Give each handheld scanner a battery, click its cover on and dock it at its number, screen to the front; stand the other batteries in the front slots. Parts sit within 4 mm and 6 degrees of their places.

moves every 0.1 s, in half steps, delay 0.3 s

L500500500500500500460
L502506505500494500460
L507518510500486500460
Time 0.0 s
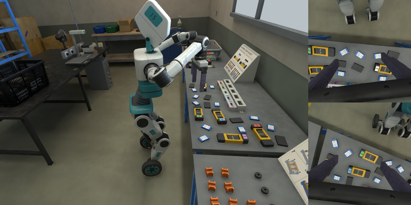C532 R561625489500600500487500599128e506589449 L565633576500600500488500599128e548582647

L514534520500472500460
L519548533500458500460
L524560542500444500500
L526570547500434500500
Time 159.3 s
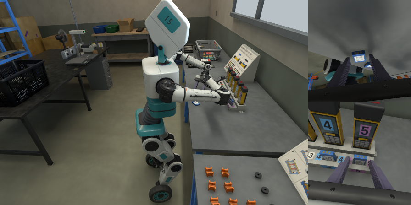C532 R639683529570571492488500401059e588628460 L583692578457571443580500440057e545616635

L500500500500500500462
hold
hold
hold
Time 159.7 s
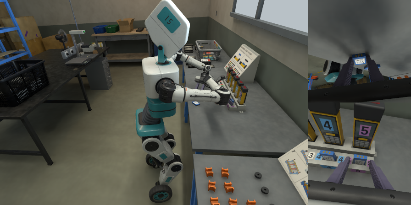C532 R639683529570571492488500401059e588628460 L583694578457570443580500440037e546617635

R492484502 L500482500
R481466502 L503462501503502497500
R473442504e506456499 L522448501508508483500
R470422503e507436501 L545444502513516470500
R477406502499500503500e504436505 L564452501519524456500
R486398502499500503500e502442504 L578466502524530447500e504474494
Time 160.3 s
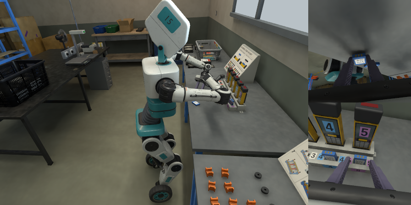C532 R637680530570571492489500401059e589626460 L583690578458571444579500439037e545615636

R494392501e497424503 L584476501526532442500e509456487
R498388501e494418501 L584482501525532440500
R499390498e487412501 L583482504527532439500
R498404501e485420500 L582482502527532439500
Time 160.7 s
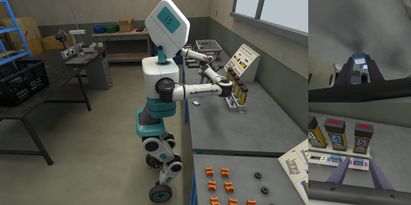C532 R632660530570571492489500401059e590613460 L596680578475588461565486426037e546607635

R501428502 L584480501525532440500
R501454502 L585480499525532440500
R500478500 L587478498525532440500
R500492500 L587478498525532440500
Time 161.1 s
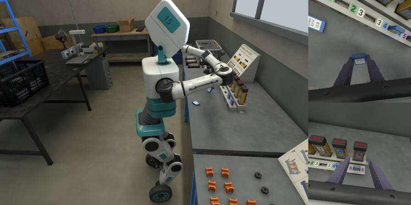C532 R631637530570571492489500401059e587594460 L615676578511598482536479409037e547598633

L580484497524530443500
L571494496521526451500
L548508498514516467500
L524520500505508482500
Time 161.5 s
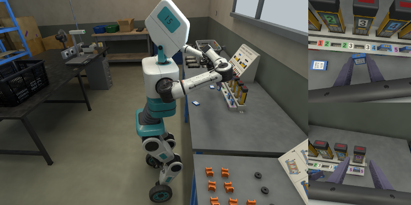C532 R631631530569572492489500401059e586591461 L631672577545589491508486401037e546597633

L509518500
hold
hold
hold
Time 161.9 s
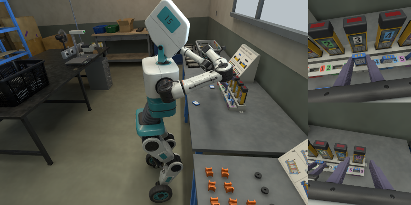C532 R631631530569572492489500401059e586591461 L644672576570571492488500401037e547602633

L502514499
L502526499502500499500
L502532499e510514493
L500534500e508510494
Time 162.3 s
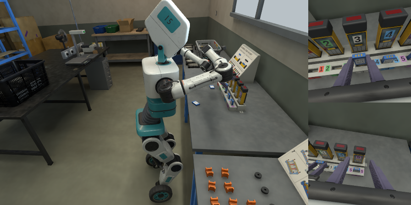C532 R631631530569571492489500401059e586591461 L645673576570571492488500401037e547602633

L500532500
L501538502
L500516500
hold
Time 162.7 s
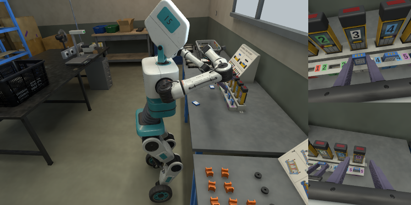C532 R631631530570571492489500401059e586591461 L645680576571570492488500401037e549605632

hold
hold
L500504500500500500522
hold
hold
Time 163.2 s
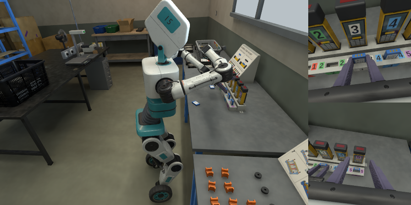C532 R631631530569571492489500401059e586591461 L645683576571570492488501401037e550607632

L501502502
hold
L500498500
hold
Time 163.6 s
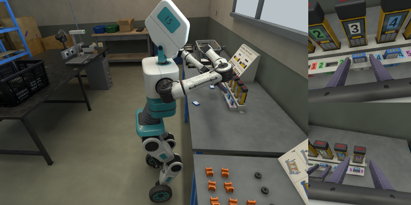C532 R631631530569572492489500401059e586591461 L645684576571570492488500401059e550607632

hold
L491484500
L479468503501502502500
L469456514510510508500
L463458526522518519500
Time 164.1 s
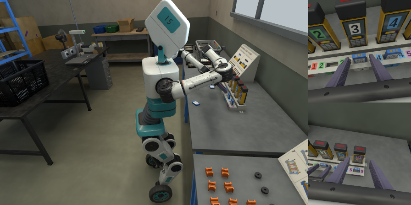C532 R631631530569572492489500401059e586591461 L645683576570571492488501401059e550607632

L467474535533528529500
L473494543541538536497
L479506545544542539500
L483512545546542538500
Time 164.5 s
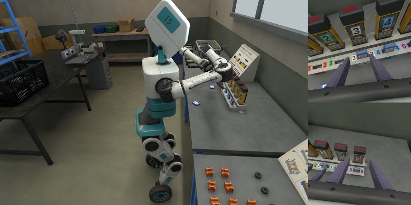C532 R631631530569571492489500401059e586591461 L638674580563577494479510403059e545600634

L485514544546542538500e540476453
L485512544546542538500
L486510546546542538500
L488510547546542538500e544506451
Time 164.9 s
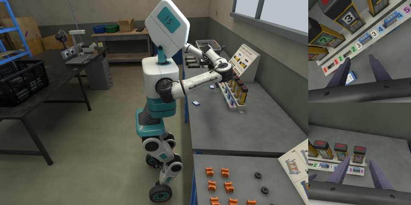C532 R631631530569571492489500401059e586591461 L634676589542590505449528418056e549592629

L489510549546542538500e543518454
L489508549548542538500e537520457
L489506549548540538500e536530459
L492508550546540538500e531530462
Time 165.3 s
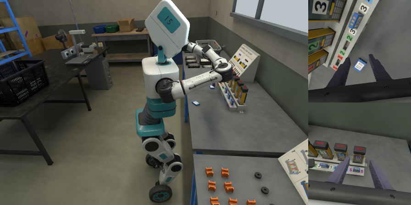C532 R631631530569571492489500401059e586591461 L631678600518594530416531455056e557590618

L494514549543540536500e526534471
L495518546540536530500e520534477
L497522532527524521500e514534487
L499524516514512511500e507534497
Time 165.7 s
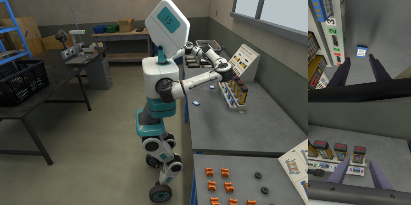C532 R631631530569571492489500401059e586591461 L629680609508583555402517488056e565596609

L501516506506504504500e501522502
L499506503
hold
hold
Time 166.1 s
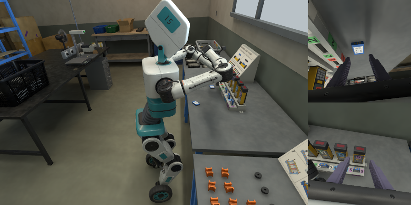C532 R631631530569572492489500401059e586591461 L629685617506571570400500509056e568603607

L502516495500502500500
L503534492500504500500
L501542493
L501536497500502500460
L502522499500500500460
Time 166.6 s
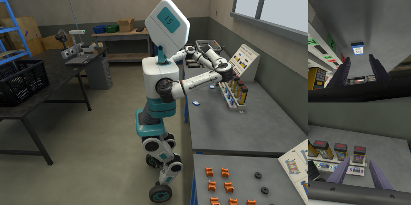C532 R631631530569571492489500401059e586591461 L629686616507571570400500510056e568605606

L500510500499500498460
hold
L500500500500500500460
L500500500500500500490
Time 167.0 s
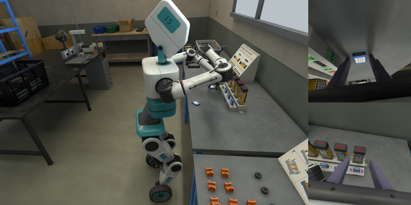C532 R631631530569572492489500401059e586591461 L629693616508571570401500511056e569610605

L500500500500500500490
L500500500500500500490
hold
hold
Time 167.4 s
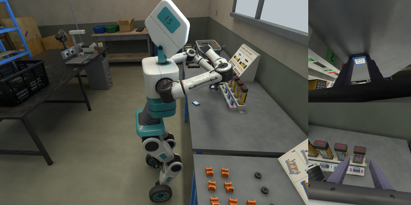C532 R631631530569572492489500401059e586591461 L629694615508571570401500511037e569610605

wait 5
L500478500
L503456501497498499500
L509442505483486488500
L514442507469472475500
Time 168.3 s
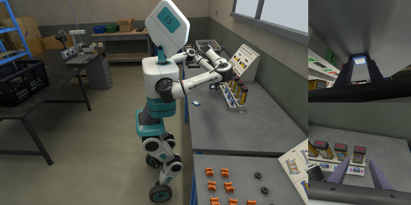C532 R631631530569572492489500401059e586591461 L629694615508571570401500511037e569610605

L519454509458460466500
L524470509452456462500
L526480508450456459500
L527484507450454457500
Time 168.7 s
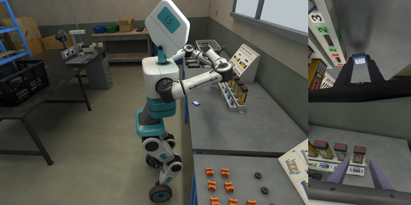C532 R631631530569571492489500401059e586591461 L631682616509580559401514496037e566603611

L527484507450454457500
L527482507450456459500
L528482509450456459500
L531480510449454460500
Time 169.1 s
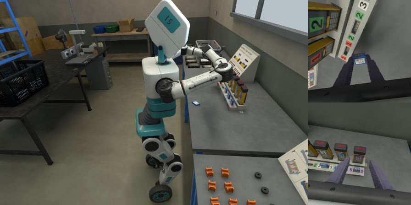C532 R631631530569572492489500401059e586591461 L637677618520593530417532454037e556602624

L531480510449456460500
L532480512450456459500
L532484516452456458500e445520534
L530490517454458462500
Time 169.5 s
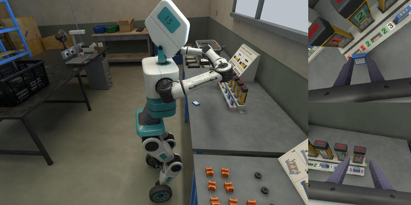C532 R631631530569572492489500401059e586591461 L644673620543590504449527418037e544606636

L520506511468470473500
L511520506483484486500
L505516502493494494500
hold
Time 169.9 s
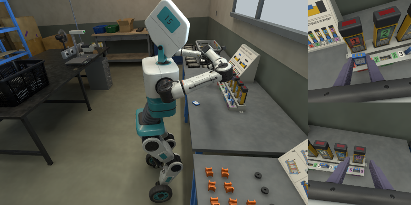C532 R631631530569571492489500401059e586591461 L650670623567574492483504401037e533611643

L500500500
hold
L500502500
L497512497499500498500
L496524495
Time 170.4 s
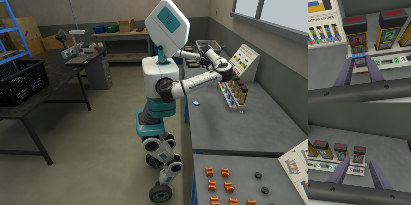C532 R631631530569572492489500401059e586591461 L651673623570571491488500401037e531613644

L497532497
L499534498
L500532500
L499528498
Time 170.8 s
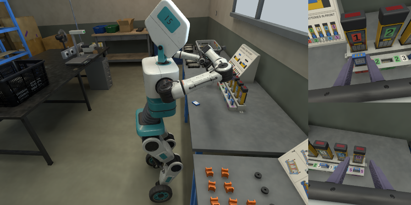C532 R631631530569572492489500401059e586591461 L651676623571570491488500401037e531614644

L499516498
hold
L499500498500500500500
hold
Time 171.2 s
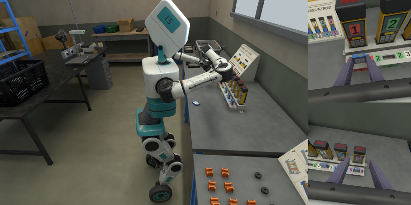C532 R631631530569572492489500401059e586591461 L650683623571570491488500401037e532616644

hold
L499500498500500500522
hold
hold
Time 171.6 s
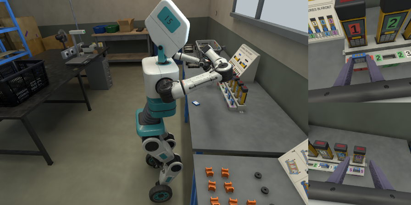C532 R631631530569572492489500401059e586591461 L650683623571570492488500401037e532617644

hold
hold
L501500502
hold
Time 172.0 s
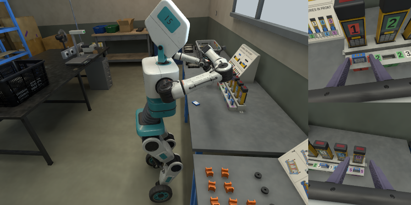C532 R631631530569572492489500401059e586591461 L650683622571570492488501401059e532616644

hold
R500478500e491476500 L489482501
R500452500e484454499 L476464500
R498420501e479446503 L456452485503504507500
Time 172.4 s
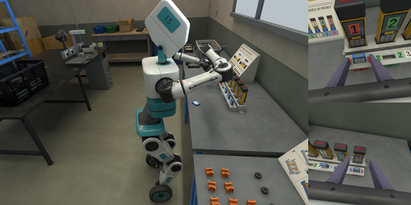C532 R631631530569572492489500401059e586591461 L650683622571570492488500401059e532617644

R500398500e472438506 L440454464509510516497
R499390498e467434509 L427472437517516527500
R499392498e460432509 L418496417521522537500
R500416500e465446509 L416510402524526544500
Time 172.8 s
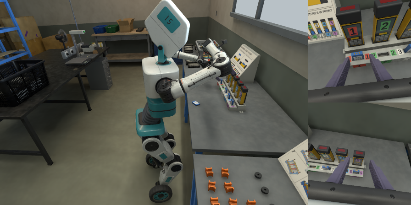C532 R631618530569571492489500401059e584583461 L643675620568572492486502401059e527614646

R501444502 L417516399528528547500
R502474499 L417518399529528548500e582462454
L415518400530528550500
L415514400530528550500
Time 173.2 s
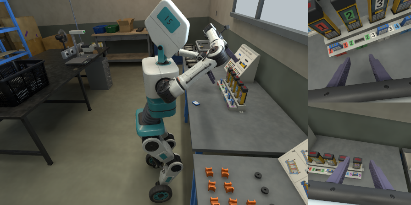C532 R631598530569572492489500401059e576570463 L626674603546589496468513406056e529609645

L413514401530530550500
L414512403529530548500
L416510402529528548500
R500500500 L418508403528526547500
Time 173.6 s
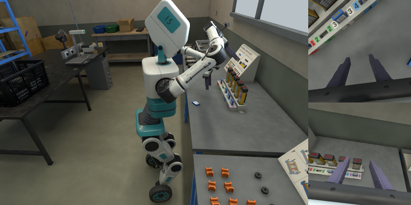C532 R631596530569572492489500401059e575568464 L610677584517598509447517417056e547602633

L420508407527526545500e568504366
L426512415523524540500e550496365
L437518425519520533500e533496375
L460522450513514523500e518500408
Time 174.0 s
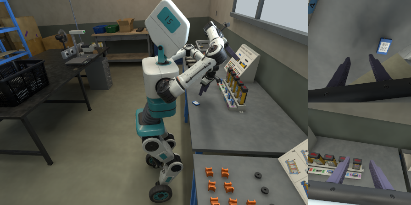C532 R631596530569572492489500401059e575568464 L589680561484593534424510436056e567600608

L479526474505506511500e508506450
L491518491502502504500e503508483
hold
hold
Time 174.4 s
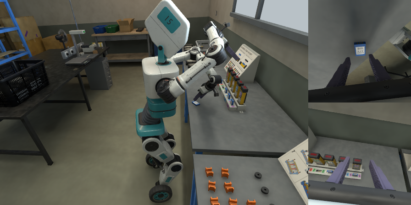C532 R631596530569572492489500401059e575568464 L578683548471583548415501447056e574600582

L502500499
L502504499
L501516502498508501500
L502532504498514501500
L502540504500512500500
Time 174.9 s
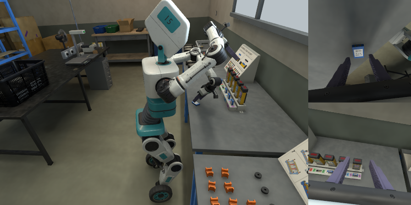C532 R631596530569571492489500401059e575568464 L577685547470582549415500448056e575601579

L501538502500506500460
L502524499499502498460
L500510500499500498460
L500502500
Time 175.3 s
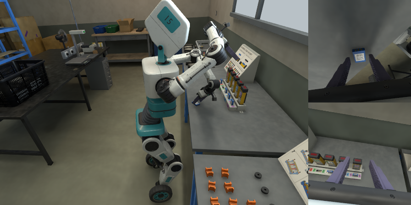C532 R631596530569571492489500401059e575568464 L577691548473582551411500454056e575604578

hold
L500500500500500500462
hold
hold
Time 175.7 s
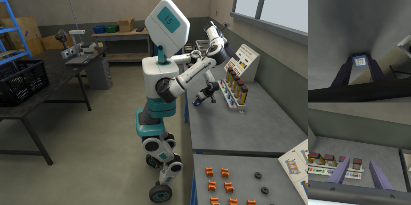C532 R631596530569571492489500401059e575568464 L577694548474582551411500455044e575606578

hold
L500480500
L503460503499498498500
L523446516492494488500
L546444534486486478500
L570456552475478465500
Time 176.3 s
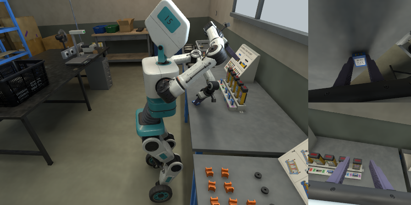C532 R631596530569572492489500401059e575568464 L577693548474582551411500455037e575605578

L587470566468472453500
L598478570464470446500
L600482571463468442500
L601482573462468440500e414504620
